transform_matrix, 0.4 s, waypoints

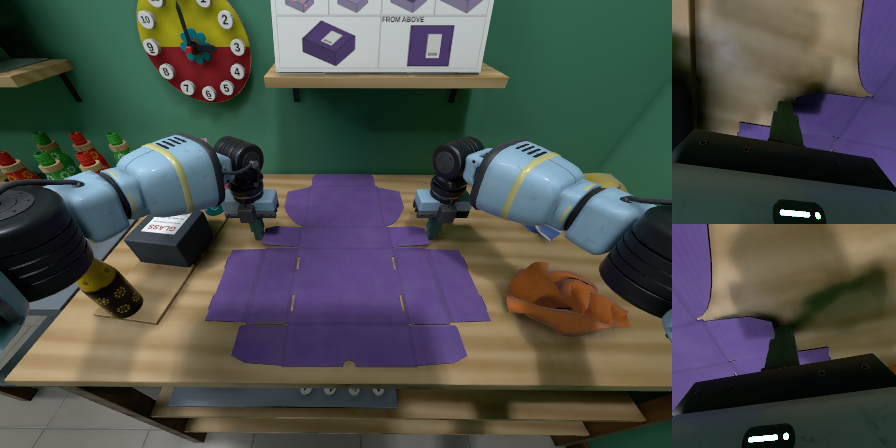R 668 -234 795, 0 0 -100, 0 -100 0, 0. L 667 189 795, -1 1 -100, 1 -100 -1, 0. Base. Head 0 43. Camera 218 0 1251, 73 0 -68, 0 -100 0
right matrix: 1.000 0.005 0.002 0.668 0.005 -1.000 -0.003 -0.234 0.002 0.003 -1.000 0.795; gripper: 0.000
left matrix: 1.000 0.005 -0.008 0.667 0.005 -1.000 0.008 0.189 -0.008 -0.008 -1.000 0.795; gripper: 0.000
base: 0.000 0.000 0.000
head: 0.001 0.752

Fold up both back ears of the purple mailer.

right matrix: 1.000 0.001 0.000 0.669 0.001 -0.989 0.145 -0.217 0.001 -0.145 -0.989 0.821
left matrix: 1.000 0.008 -0.009 0.668 0.007 -0.990 -0.139 0.172 -0.010 0.139 -0.990 0.821
base: 0.000 0.001 0.000
head: -0.002 0.751
